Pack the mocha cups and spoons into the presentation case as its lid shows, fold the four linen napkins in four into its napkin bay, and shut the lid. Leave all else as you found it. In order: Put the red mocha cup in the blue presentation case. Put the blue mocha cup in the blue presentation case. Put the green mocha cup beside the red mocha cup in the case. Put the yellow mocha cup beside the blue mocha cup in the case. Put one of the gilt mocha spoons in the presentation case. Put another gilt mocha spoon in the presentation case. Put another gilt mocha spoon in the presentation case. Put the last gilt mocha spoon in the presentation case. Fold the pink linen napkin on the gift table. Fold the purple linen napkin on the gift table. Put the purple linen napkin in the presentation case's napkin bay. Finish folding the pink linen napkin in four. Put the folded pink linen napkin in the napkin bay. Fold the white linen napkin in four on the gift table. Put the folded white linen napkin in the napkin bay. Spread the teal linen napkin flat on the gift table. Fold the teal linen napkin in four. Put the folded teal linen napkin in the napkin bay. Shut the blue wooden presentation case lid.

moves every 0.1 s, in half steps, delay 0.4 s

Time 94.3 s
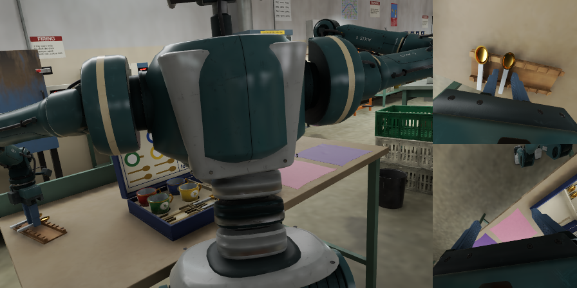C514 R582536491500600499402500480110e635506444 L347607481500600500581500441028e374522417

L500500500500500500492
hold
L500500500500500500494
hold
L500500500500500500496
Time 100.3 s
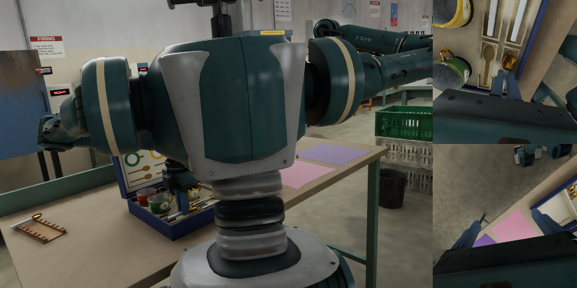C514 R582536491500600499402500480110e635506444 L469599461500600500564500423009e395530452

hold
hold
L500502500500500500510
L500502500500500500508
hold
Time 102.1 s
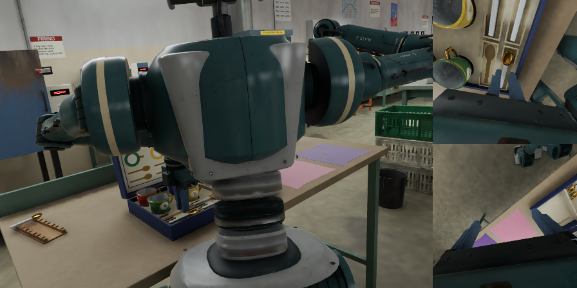C514 R582536491500600499402500480110e635506444 L469594461500600501564500423017e395528452

L408496504e441474414
L405498504e447470411
L404498506
L404498506
L404498509500498500500
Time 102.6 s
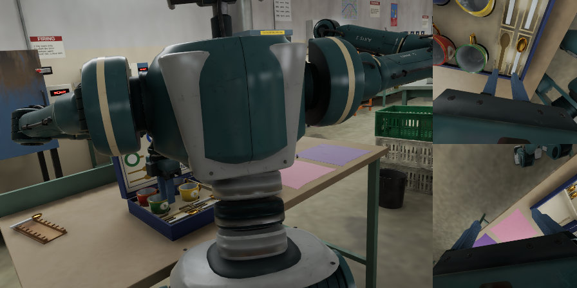C514 R582536491500600499402500480110e635506444 L457588462501600500563500422028e384522441

L406498513
L407500518500494500500
L407504521499492502500
L406504523499492502500
L408504524502494501500
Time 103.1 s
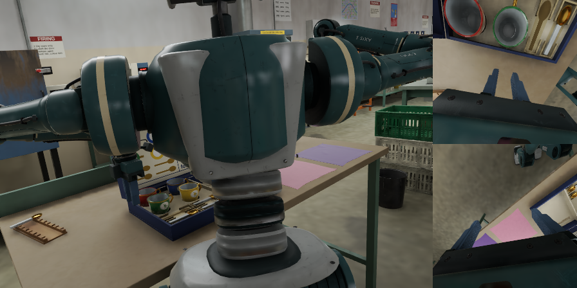C514 R582536491500600499402500480110e635506444 L431587463501600500563500423028e373516417

L408504524502492501500
L408506527500492500500
L408506527500492500500
L408504527500492500500
L408504524502492501500
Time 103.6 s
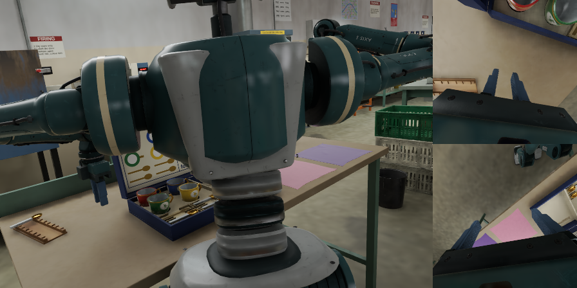C514 R582536491500600499402500480110e635506444 L407588469501600500567500426028e371515405

L409504525502492501500
L409504525500492500500e501494523
L408504527500494500500e503496530
L407504526502494501500
L408506524500492503500
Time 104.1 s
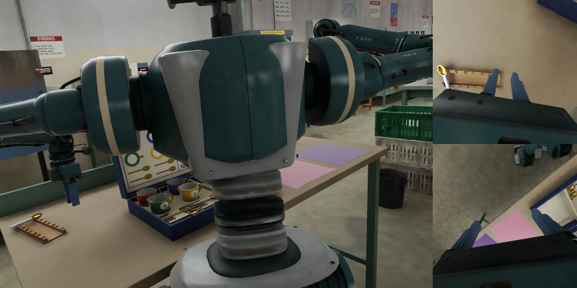C514 R582536491500600499402500480110e635506444 L382589476501600500573499431028e371515404

L409504525500492503500
L412506525500492500500
L419510522500492500500
L430514521502494501500
L455524514
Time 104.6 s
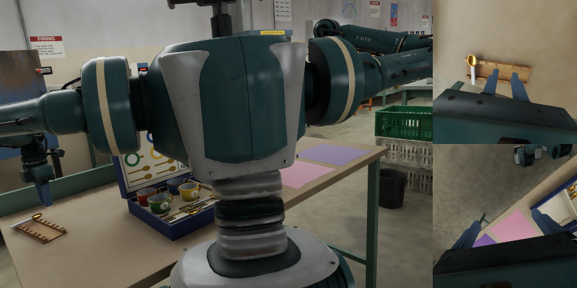C514 R582536491500600499402500480110e635506444 L355591483501600500578500437028e372516414

L478532506
L492538501
L496540502
L499540502
L502538501
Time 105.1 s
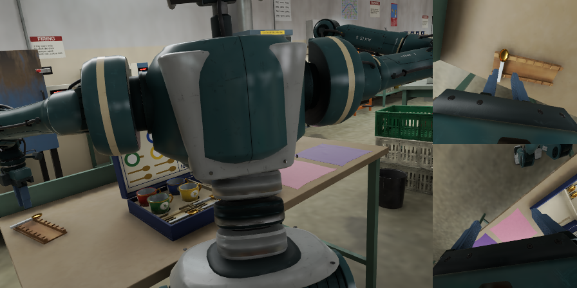C514 R582536491500600499402500480110e635506444 L338594488501600501581499441028e376519426

L500528500
L500518500
L500508500
hold
hold
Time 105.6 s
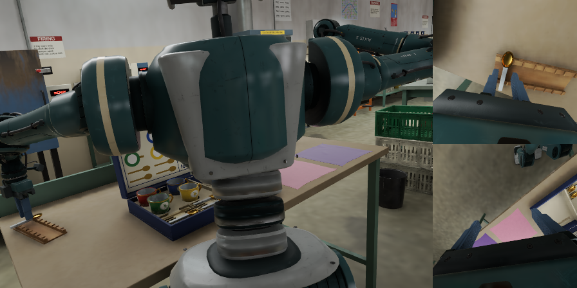C514 R582536491500600499402500480110e635506444 L337604488501600501581500441028e379525430

hold
L500500500500498500492
hold
L500500500500500500492
hold
L500500500500500500494
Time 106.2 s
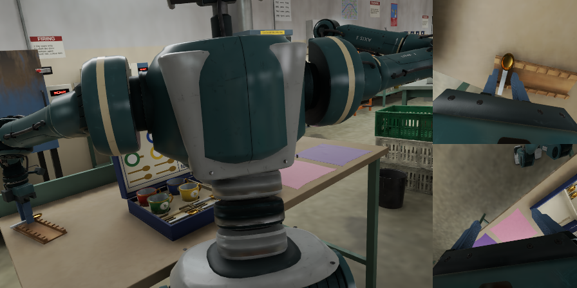C514 R582536491500600499402500480110e635506444 L337607488501600501581500441028e380526431

hold
L500500500500500500496
hold
L500500500500500500496
hold
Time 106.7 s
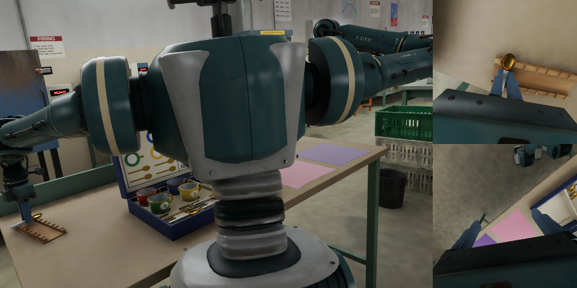C514 R582536491500600499402500480110e635506444 L337607488501600501581500441009e380526431

hold
L500494500
L500484500
L498472499
L501464498
L506458499
L511458496
L530466490498502499500
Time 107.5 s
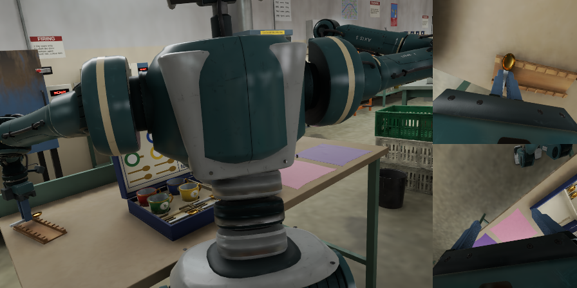C514 R582536491500600499402500480110e635506444 L337605488500600501581500441009e379525431

L552478484498506499500
L571488478500508500500
L581492475500506500500
L587494473498506499500
L590494472498508499500
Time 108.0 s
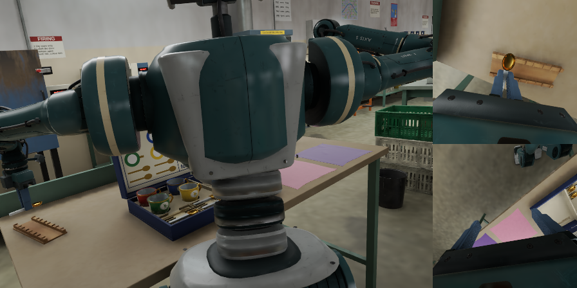C514 R582536491500600499402500480110e635506444 L342595487500600500580500440009e376520424

L590494472500508500500
L587494473501508498500
L587494473500508497500
L589496474498506499500
L590496472498506499500e498494489
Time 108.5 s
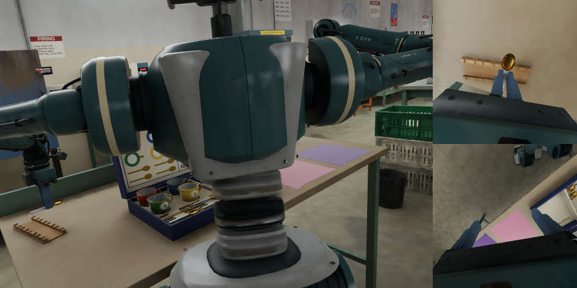C514 R582536491500600499402500480110e635506444 L364593480500600500576500435009e372516409

L589496471498508499500e499492492
L587494473500508500500
L590494472500508500500
L590496472498508499500
L589496474498508499500
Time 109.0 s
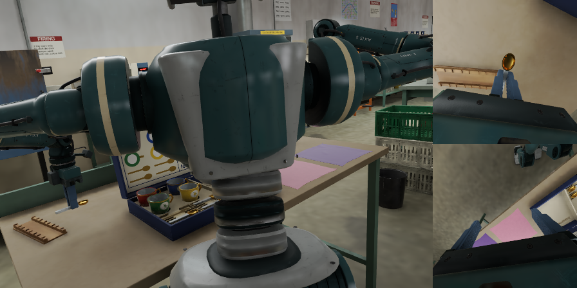C514 R582536491500600499402500480110e635506444 L387591472500600500572500430009e371515402

L587494473500506500500
L586494474500506500500
L587496480498506499500
L586498489498506499500e509506559
L584502500e514508572
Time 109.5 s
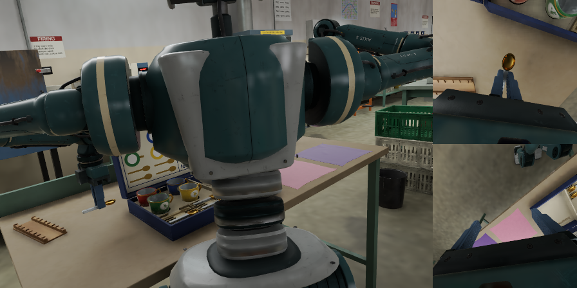C514 R582536491500600499402500480110e635506444 L411589465500600500567500425009e371515403

L580504512e524510585
L580506517
L579504521
L579506521
L577506520
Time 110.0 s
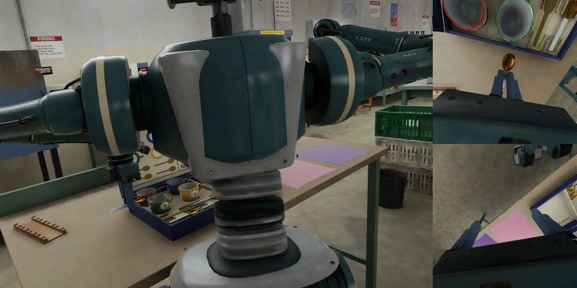C514 R582537491500600499402500480110e635506444 L433589462500600500563500423009e373517416

L573508519
L564512518
L544520510
L525526506
L510524503
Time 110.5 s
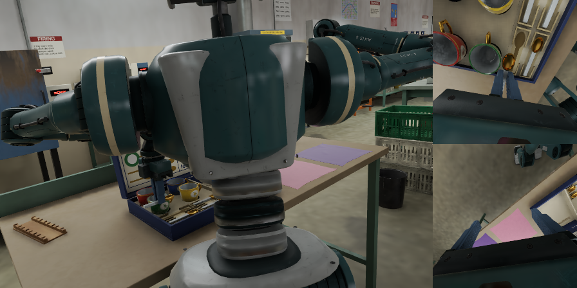C514 R582536491500600499402500480110e635506444 L454590467500600500564499423009e383521439

L502516501
hold
hold
L500500500
hold
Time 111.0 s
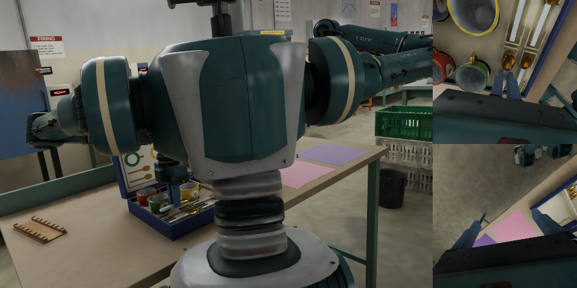C514 R582536491500600499402500480110e635506444 L463596469501600500564499423009e391526448

hold
L500504500
L500508500
L501512498
L501516498
L500518500502500501500e505504504
L502518501e504500505
L502512501e503504502
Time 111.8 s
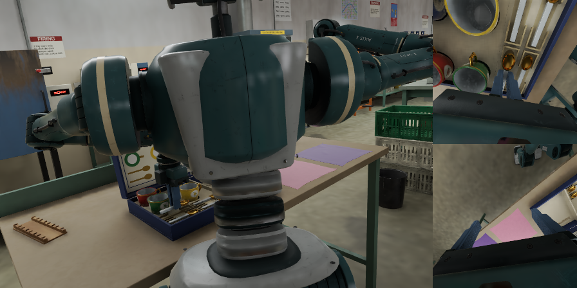C514 R582536491500600499402500480110e635506444 L463597469501600500564499423009e391527448

L500508500e500502500
Le498500499
hold
hold
hold
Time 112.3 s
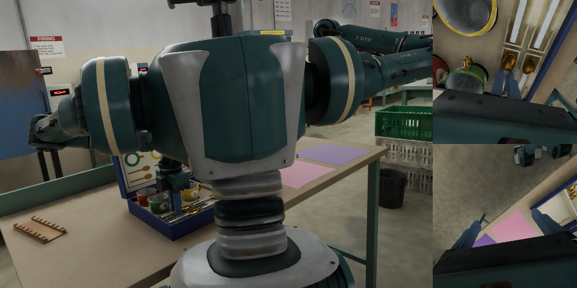C514 R582536491500600499402500480110e635506444 L463601469500600500563500423009e392529449

L500502500500500500510
L500502500500500500508
hold
hold
hold
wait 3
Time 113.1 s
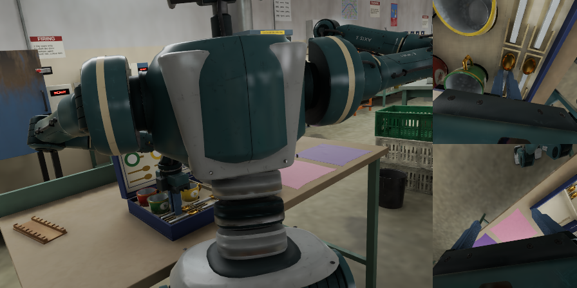C514 R582536491500600499402500480110e635506444 L463602469501600501563500423009e392529449

L500492500
L500484500
L500470500
L500458500
L499448502
L499442504498502499533
L497434510498508499500
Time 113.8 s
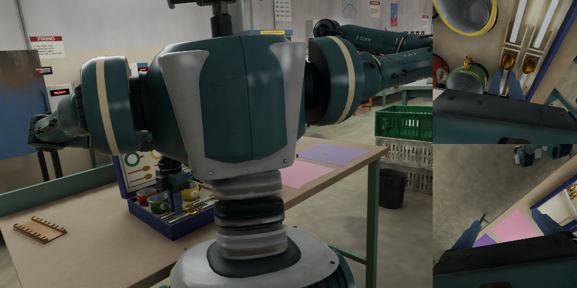C514 R582536491500600499402500480110e635506444 L463600469500600501563500423017e392528449

L496424519500516500500
L494418525499520502500
L493416527499520502500
L493416527500520500500
L492422524500520500500
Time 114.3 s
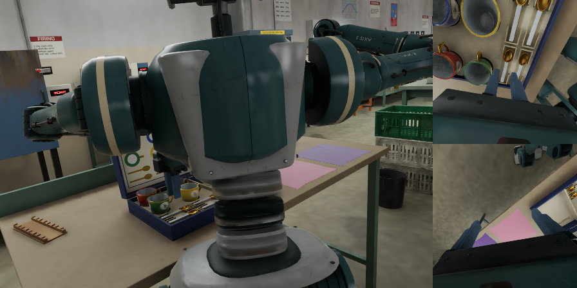C514 R582536491500600499402500480110e635506444 L462586470501600500562500421028e390521449

L493440520500514500500e500466500
L498462513500508500500e502474501
L498482506500504500500
hold
L500500500
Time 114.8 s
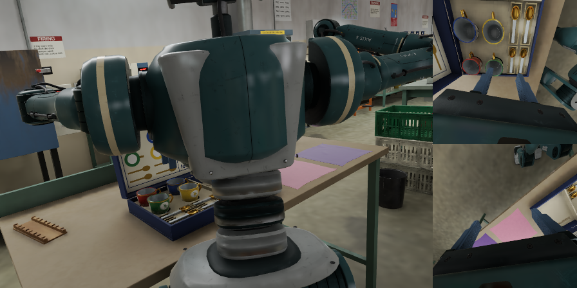C514 R582536491500600499402500480110e635506444 L460565477500600500546500411050e390510449

hold
hold
hold
hold
B500498501
B501496502
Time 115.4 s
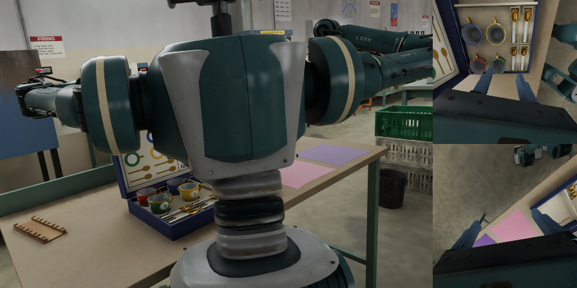C514 R582536491500600499402500480110e635506444 L460560479500600500542500409050e390507449

B501493502
B502492503
B502490504
B503488505
B503486506
B503484507
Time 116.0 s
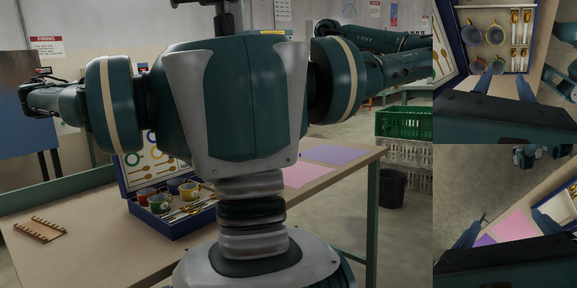C514 R583536492500600499402500479110e636506445 L461560479500600500543500410050e391507450

B503482507
B504480508
B505479508
B505477509
B505475510
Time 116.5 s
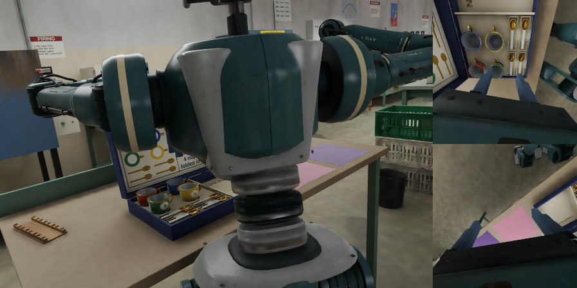C514 R588536497500600499403500477110e641506450 L466560481500600500545500411050e397507450

B505474511
B506472512
B507471512
B507469513
B507468513
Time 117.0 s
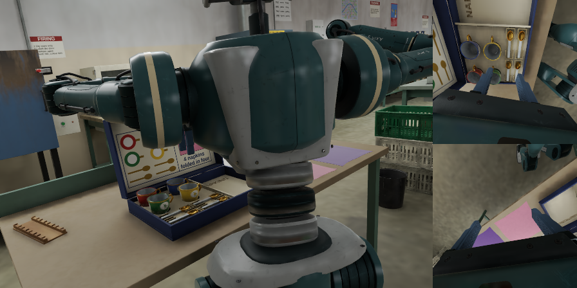C514 R596536504500600499403500474110e650506459 L475560485500600500548500412050e406507451

B507466513
B507465514
B508464515
B508463515
B508463515
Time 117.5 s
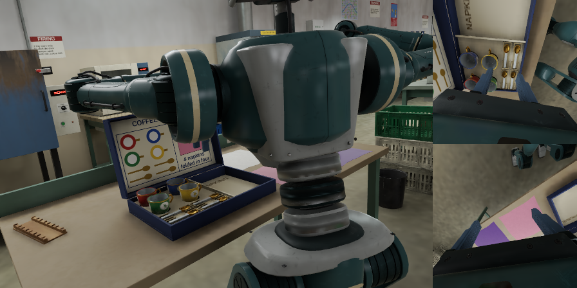C514 R606536515500600499405500469110e662506472 L486560490500600500552500415050e418507453

B508462516
B509461516
B509460516
B509459516
B509459517
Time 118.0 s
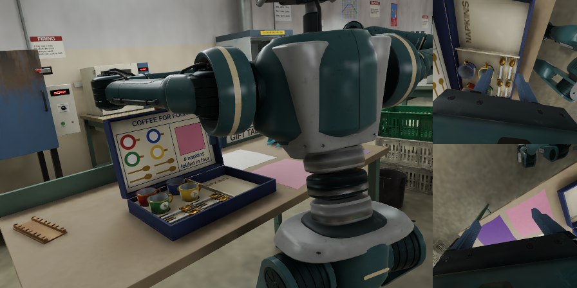C514 R617536529500600499407500464110e676506489 L499560497500600500556500417050e433507457

B509459517
B509458517
B509458517
B509458517
B509458517
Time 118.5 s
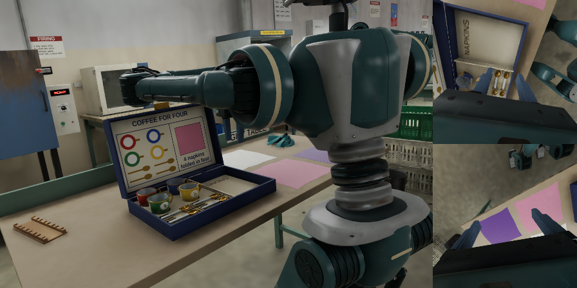C514 R629536545500600499409500459110e690506508 L513560506500600500561500421050e449507461

B509458517
B509459517
B509460517
B509460517
B509460516
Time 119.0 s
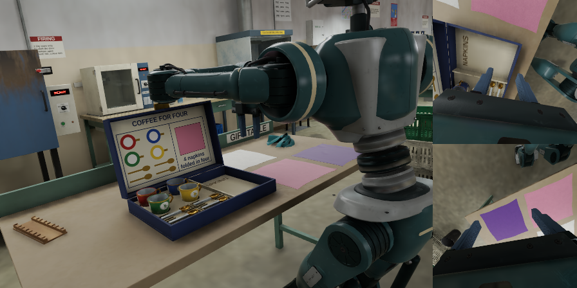C514 R640536562501600499412500453110e703506529 L527560515500600500566500425050e466507467

B508460516
B508461516
B508462515
B508463515
B508464515
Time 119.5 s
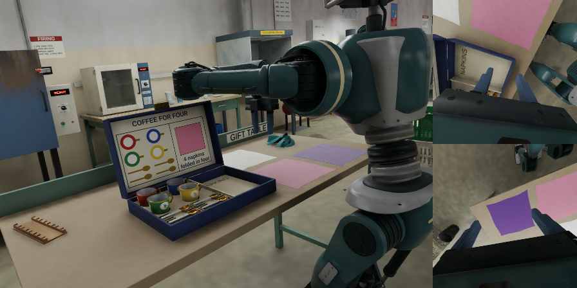C514 R650536579501600499415500448110e714506550 L539560526500600500571500429050e482507474

B508465514
B507467513
B507468513
B507469513
B506470512
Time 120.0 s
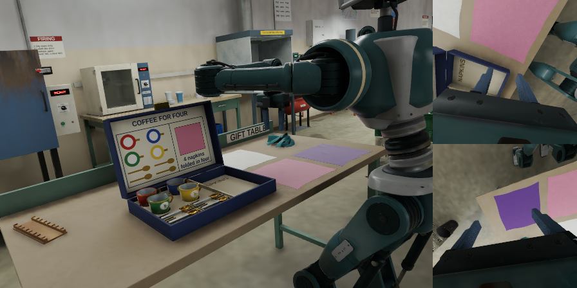C514 R658536595501600499418500443110e724506570 L550560536500600500575500433050e496507481

B506472511
B505474511
B505475511
B505477510
B505478508
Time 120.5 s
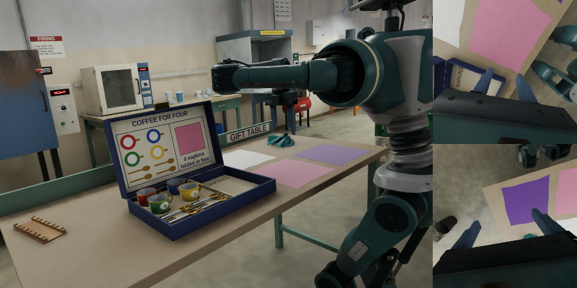C514 R664537609501600499421500439110e731506588 L559560545500600500578500437050e508507488

B504480508
B504482507
B503484507
B503486506
B502488505
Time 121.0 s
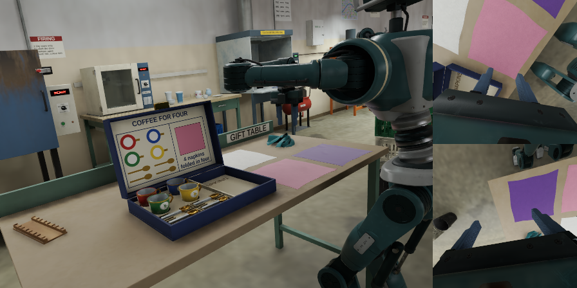C514 R668536620501600499423500436110e736506601 L566560552500600500580500440050e517507493

B502490504
B502492503
B502494502
B501496501
hold
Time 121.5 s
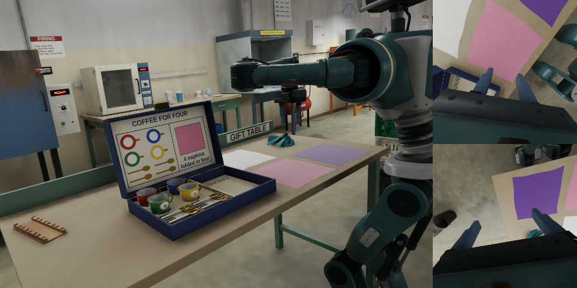C514 R670537626501600499424500435110e739506610 L569560556500600500581500442050e522507496

hold
hold
hold
hold
R492506494500504500460 L498504499
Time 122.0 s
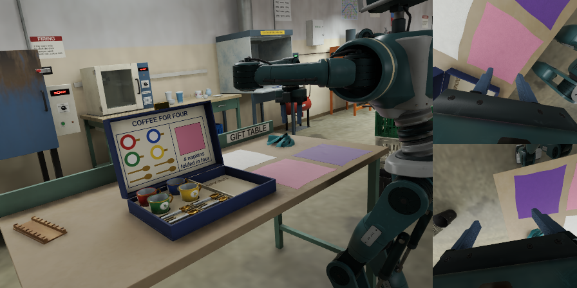C514 R671536628501600499425500434110e740506613 L571560558500600500581500442050e524507498

R481512489500512500460 L494508495500502500500
R464522478498522499460 L489514492501504498500
R449528468497528500460 L484518491501506498500
R441534462497532500463 L483522490501506498500
R439536462499536502500 L481524489501506498500
R439538462499536502500e451468529 L481524489501506498500
